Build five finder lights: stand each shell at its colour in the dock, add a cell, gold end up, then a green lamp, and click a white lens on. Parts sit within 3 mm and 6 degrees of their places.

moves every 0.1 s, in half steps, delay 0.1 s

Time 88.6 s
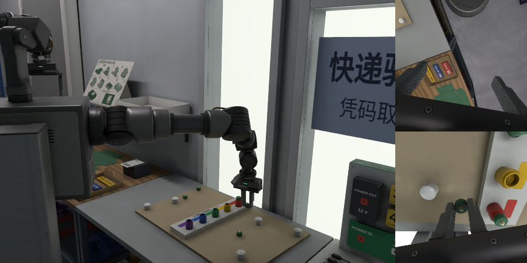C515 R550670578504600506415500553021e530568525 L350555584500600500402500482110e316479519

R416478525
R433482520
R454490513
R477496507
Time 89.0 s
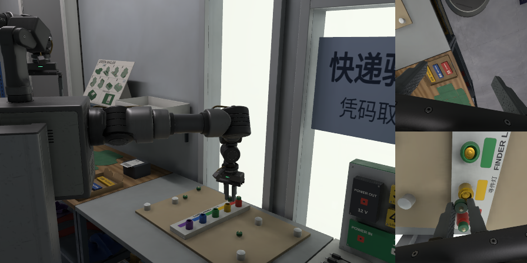C515 R534665583504600506415500553021e530567525 L350555584500600500402500482110e316479519

hold
hold
hold
R500508500
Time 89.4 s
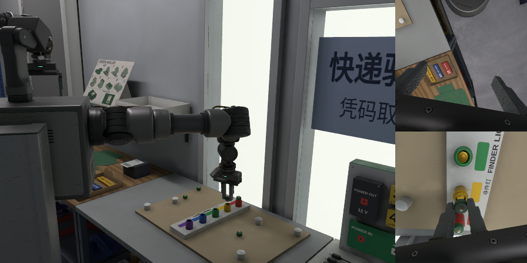C515 R532665584504600506415500553021e530567526 L350555584500600500402500482110e316479519

R500518500
R500524500
R502524499
R502516499
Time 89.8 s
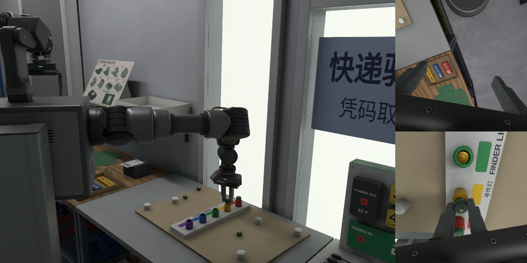C515 R532669584503600506415500553021e530569527 L350555584500600500402500482110e316479519

hold
hold
hold
R498500501500500500510
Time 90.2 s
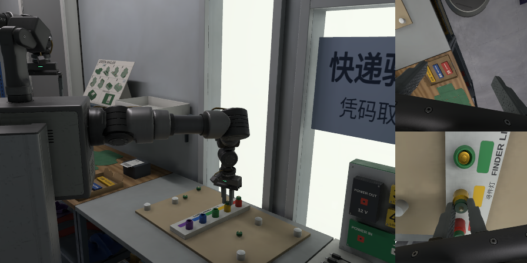C515 R532670584504600506415500553021e529569527 L350555584500600500402500482110e316479519

hold
hold
hold
R499494498
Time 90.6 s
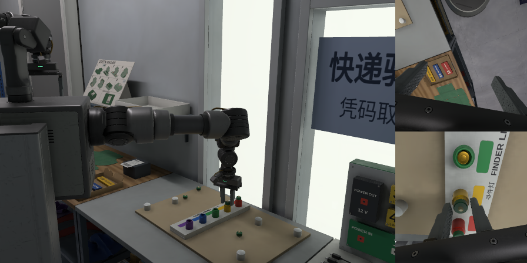C515 R532671584504600506415500553031e529569527 L350555584500600500402500482110e316479519

R499474498
R497454505
R485462531
R469484563499500498505
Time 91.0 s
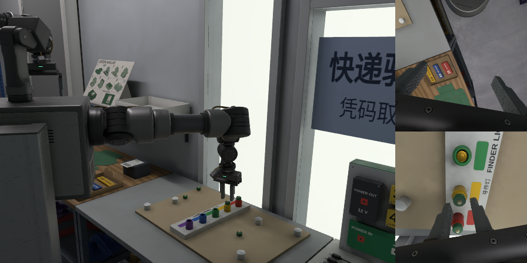C515 R532665584504600506415500553031e530568526 L350555584500600500402500482110e316479519

R459506588
R454516597
R452520598e453538593
R452520598500500500500e444530595
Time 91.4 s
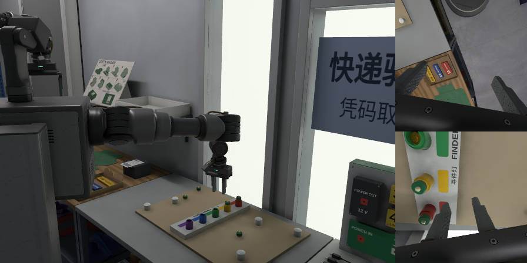C515 R523666603504600506415500553036e524576540 L350555584500600500402500482110e316479519

R452518598
R454520597
R454520597
R456520593
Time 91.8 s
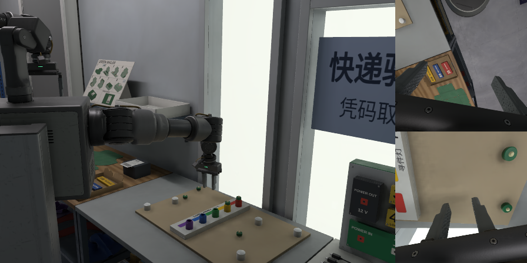C515 R513670624503600505415500553036e510582561 L350555584500600500402500482110e316479519

R466516571
R476510546
R485508531
R485512529500500500500e417504550
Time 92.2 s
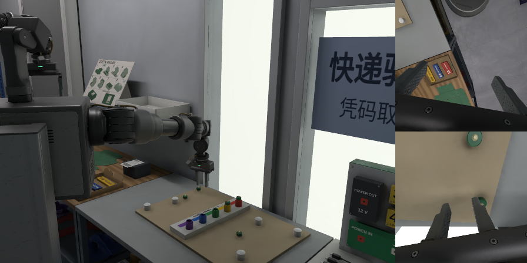C515 R506673638504600505415500553036e492585578 L350555584500600500402500482110e316479519

R486510533502500499500e404508551
R488498542e426506534
R487500537e455508515
R488504523e475506508
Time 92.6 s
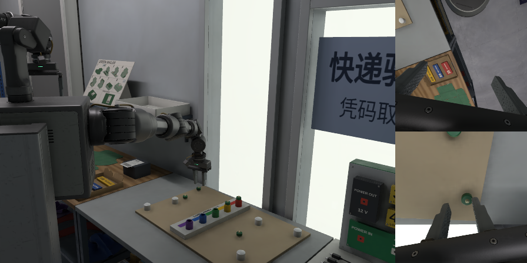C515 R503674645504600506415500553036e475586587 L350555584500600500402500482110e316479519

hold
R503502500500500500500
hold
hold
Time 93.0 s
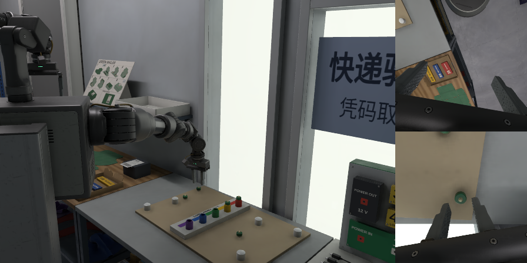C515 R502675647504600506415500553036e471587588 L350555584500600500402500482110e316479519

R500520500
R502540499
R502540499
R500526500
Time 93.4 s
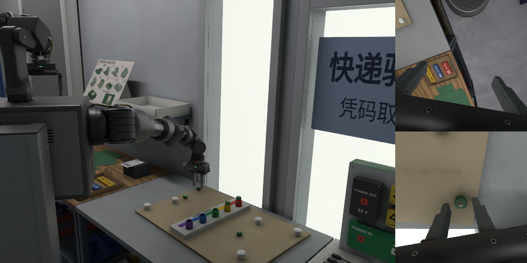C515 R502680647504600505415500553036e470591587 L350555584500600500402500482110e316479519

R500512500
hold
hold
R498498501500500500481
